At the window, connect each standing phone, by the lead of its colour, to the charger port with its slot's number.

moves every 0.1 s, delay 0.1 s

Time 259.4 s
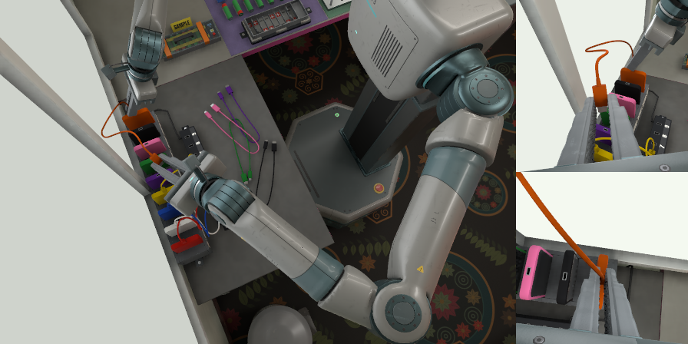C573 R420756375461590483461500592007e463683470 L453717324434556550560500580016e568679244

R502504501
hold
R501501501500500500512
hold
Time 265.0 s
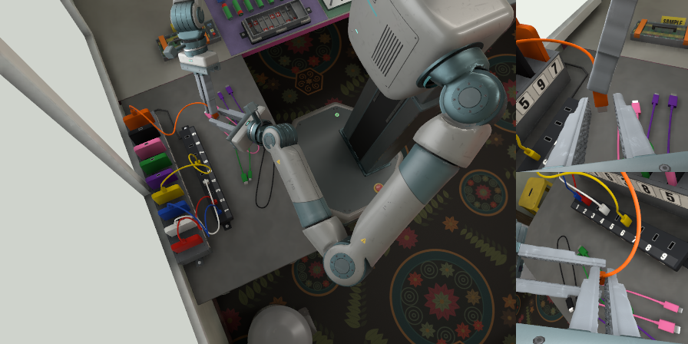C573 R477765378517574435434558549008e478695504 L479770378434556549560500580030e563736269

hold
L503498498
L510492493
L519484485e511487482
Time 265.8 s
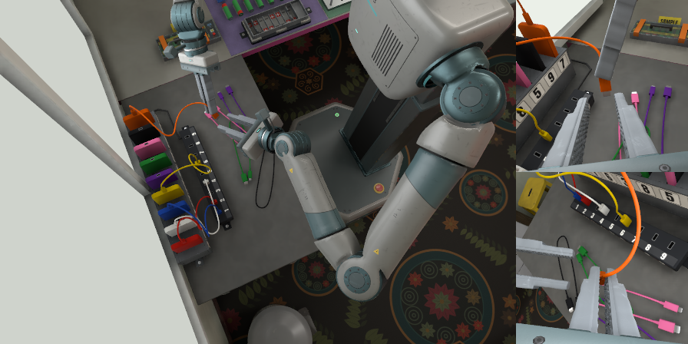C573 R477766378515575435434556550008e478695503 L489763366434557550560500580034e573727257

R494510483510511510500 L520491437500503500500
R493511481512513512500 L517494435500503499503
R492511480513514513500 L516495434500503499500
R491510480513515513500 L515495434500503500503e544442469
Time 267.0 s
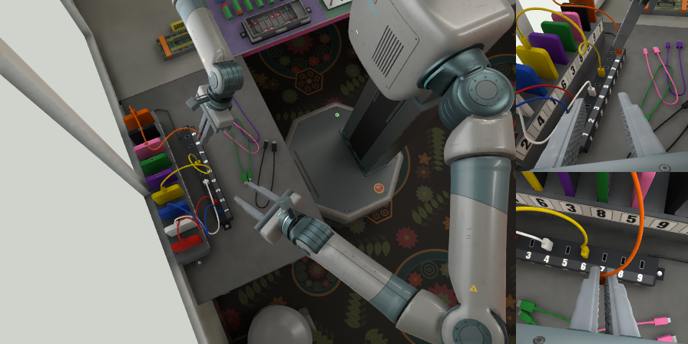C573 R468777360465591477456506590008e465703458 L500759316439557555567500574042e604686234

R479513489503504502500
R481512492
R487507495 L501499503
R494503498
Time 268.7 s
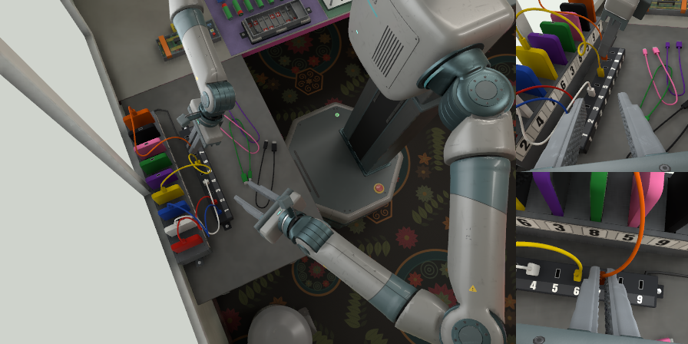C573 R460782356461591483461500592008e465705449 L500759317439557555567500574042e604686234

R500514501501500499500
R500516501
R500513501
R501510502
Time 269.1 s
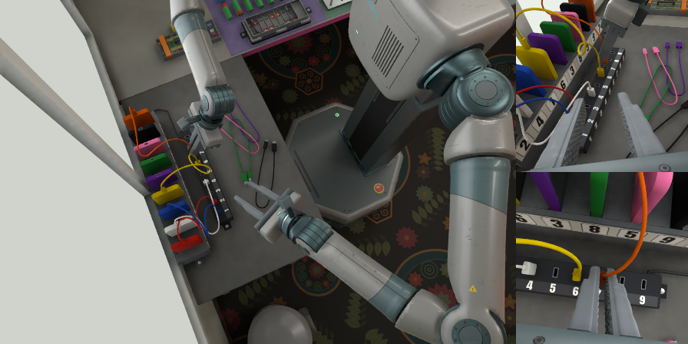C573 R460787356462591484461500592008e466707448 L500759317439557555567500574042e604686234

R501509502
R501508501e501503498
R501509501e501502497
R501511502
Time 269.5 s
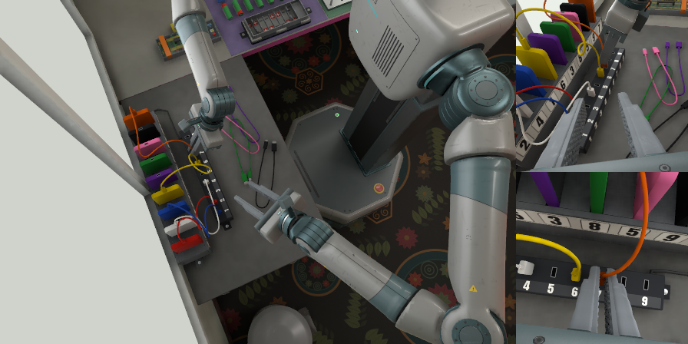C573 R460789356462591484461500592008e466709448 L500759317439557555567500574042e604686234

R501513502
hold
R501511502
hold
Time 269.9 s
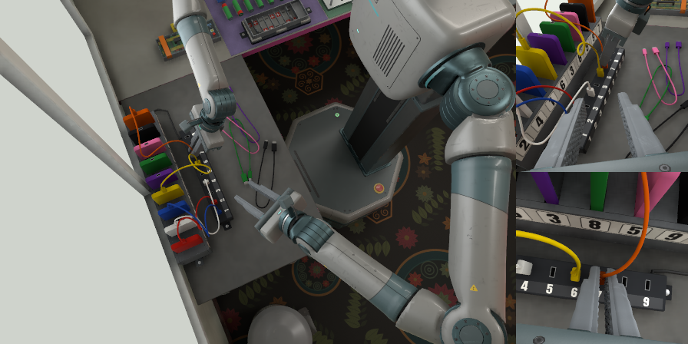C573 R460791356461591483461500592008e466710448 L500759317439557555567500574042e603686234

R501508502
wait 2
R501504502
R501500502
R501498502
hold
R501497502
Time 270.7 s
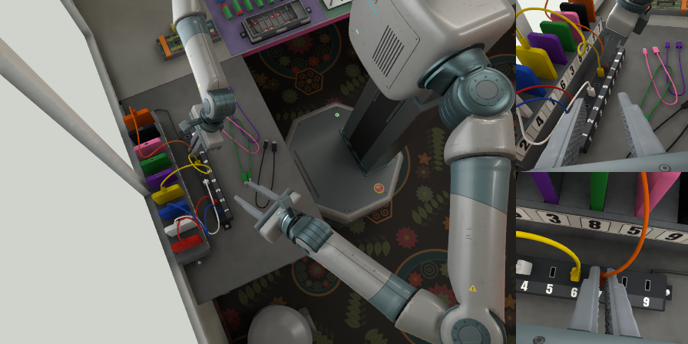C573 R460791356462591484461500592008e466710448 L500759317439557555567500574042e603686234

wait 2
R501499501
R501501501
hold
R501501502500500500511
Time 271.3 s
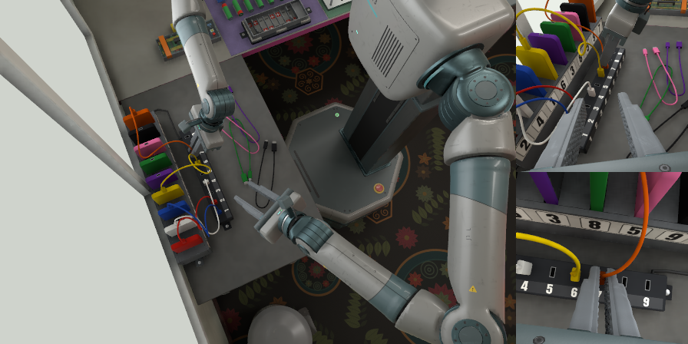C573 R460791356462591484461500592008e466710448 L500759317439557555567500574042e604686234

hold
hold
hold
R501497501 L502499501499499499500
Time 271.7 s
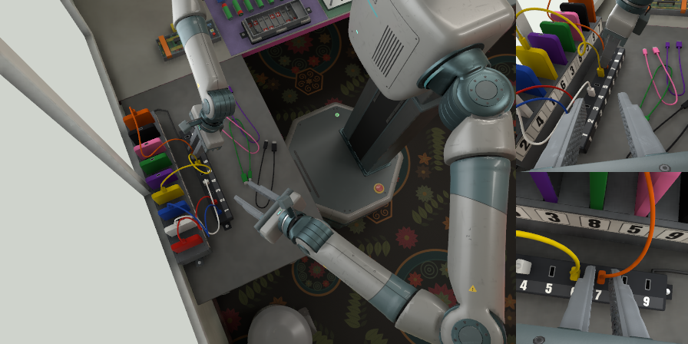C573 R460791356462591484461500592019e467710448 L500759317439557555567500574042e604686234

R506489503 L507501498497495497500
R514481507500500500503 L512502493495490494497
R529477514e497492504 L516503487494486491500
R543479520500500500503e498496505 L519503483493483490500
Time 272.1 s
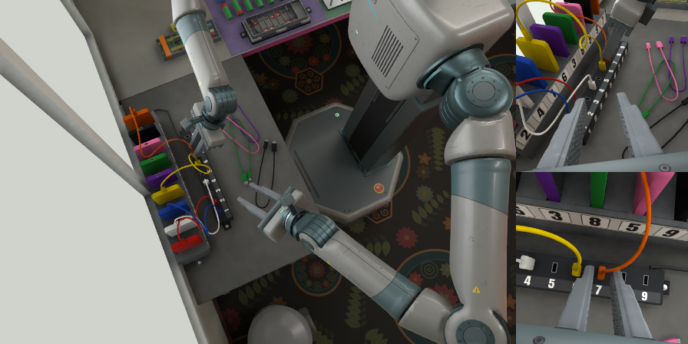C573 R464786358462591484461500592022e466708449 L503760315438563547560499580039e608690234

R554483524500498499500e500500504 L520504482493482489500
R559487525501495499500e501504503 L520503483493482488500
R557491521502490497500e501502502 L520503482493482487500
R551493515503484495500 L521503482494482487496
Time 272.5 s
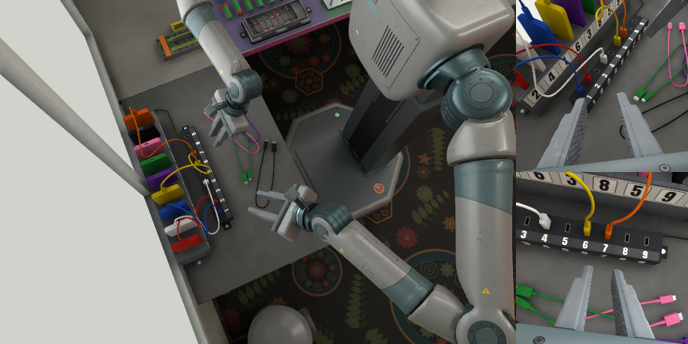C573 R480782364463591483458500591025e466708450 L509761309439573531545499589039e611692234

R542495509505480493500 L522504483495482487500
R535497505505478493500 L523504483496482487500
R530497502506478493500 L524503484496482486500
R528497501506477493500 L524503484497482486496
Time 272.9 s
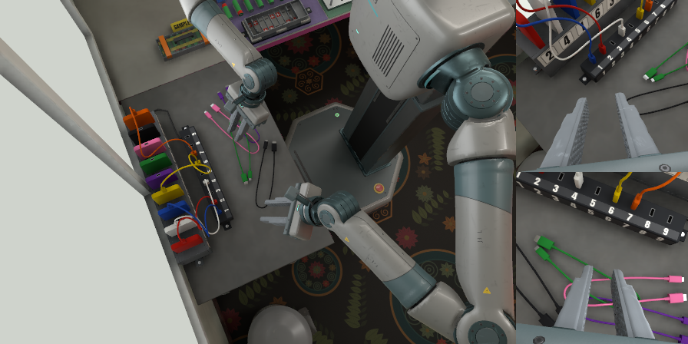C573 R495780367475595480436499577025e465706450 L517763302447584513523499597035e610691234

R528497501506477494500 L524503485498482486500
R528497502506477494500e497487489 L523503485498482486500
R527497502507477495500e496486486 L521502487499484487500
R527497502507477495500e497486483 L519502489499487489500
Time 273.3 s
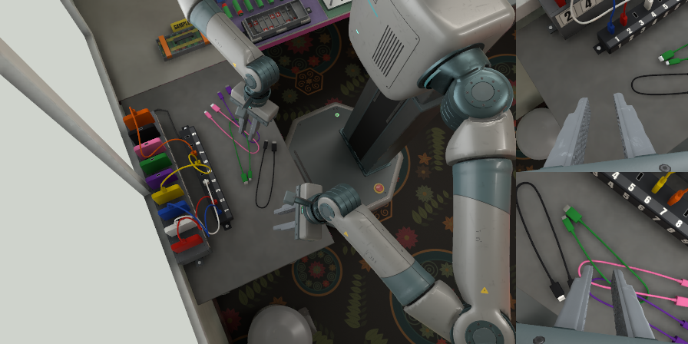C573 R503780366485597481420499560025e465704448 L523764297458591502504500600031e608690234

R526497503508477496500 L513501493500491492500
R527496503508478496500
R527496503508478497500 L503499500
R526497503508478497500
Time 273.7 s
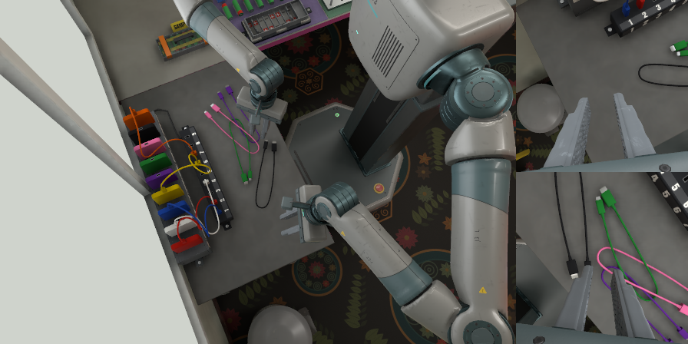C573 R512779367494599487407499537025e464699442 L527764294466594498494500600031e607689234

R526499504508477498500
R524502504508477498500
R521514504507480499500
R518527503506484499500
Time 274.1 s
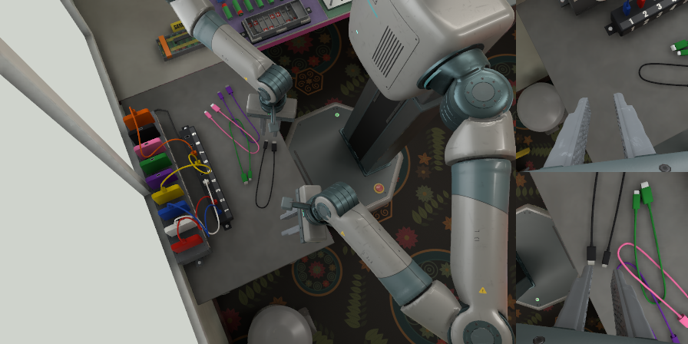C573 R521780367499600497400499509025e464697430 L527764294466594498494500600031e607689234

R512535503504490499500e508519486
R506534502502495500500
R502523502
hold
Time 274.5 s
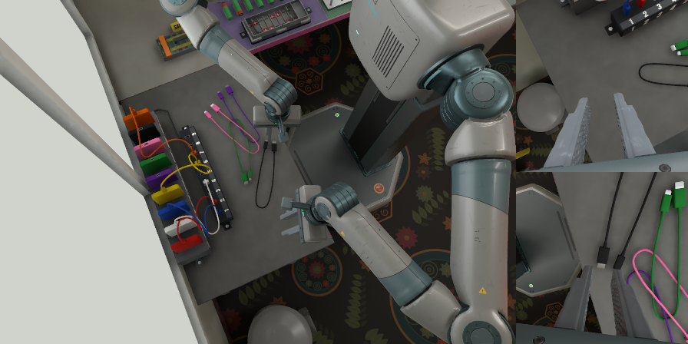C573 R524791368500600501400500499025e467703427 L527764294466594498494500600031e606689234

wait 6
L501499501
hold
hold
R501509501500501500500
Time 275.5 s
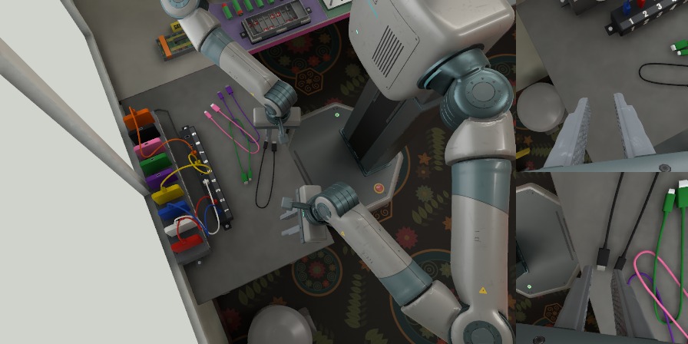C573 R524791368499600500400499500025e467704427 L527764294466594498494500600031e607689234

R501519501499502500496 L500499501
R501528502
R500529502500502500500
R500525502
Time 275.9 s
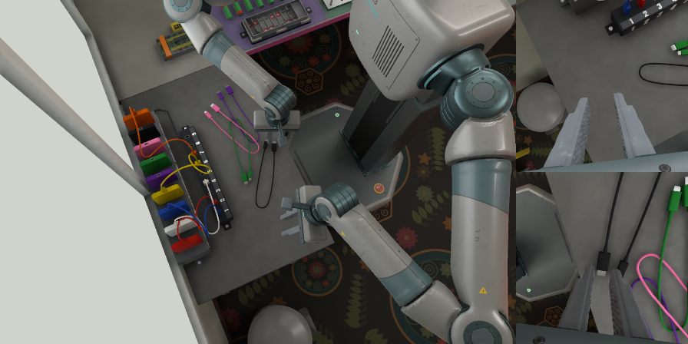C573 R524799368500600500400500502021e468709428 L527764294466594498494500600031e607689234

R500518501
R501510501
R501506501499500500479
hold
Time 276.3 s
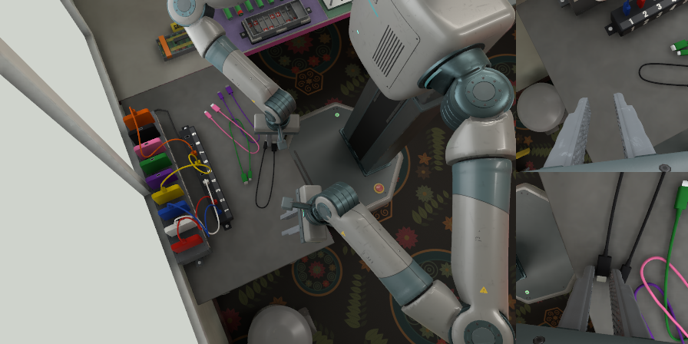C573 R524802368499600500400499502015e469712428 L527764294466594498494500600031e607689234

hold
hold
hold
R500493501
R500479501
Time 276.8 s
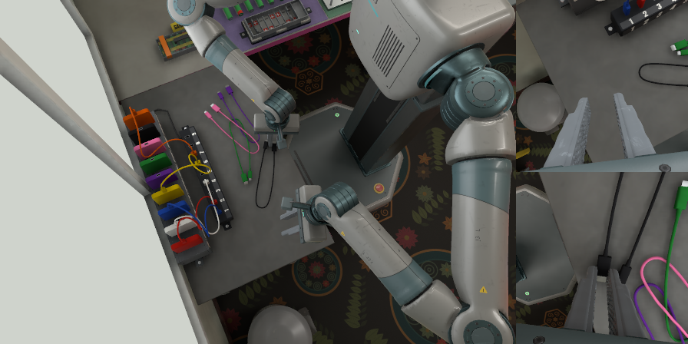C573 R524802368499600500400499502014e469711428 L527765294466594498494500600031e607689234

R499465501499500500500e492475499
R498454502498499500500
R498465503498499500500
hold
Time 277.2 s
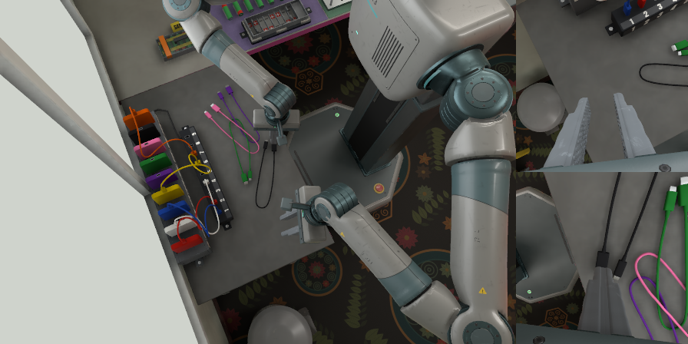C573 R523793368499600499400499502000e467705428 L527765294466594498494500600031e607689234

R500494501
R500498501
hold
hold
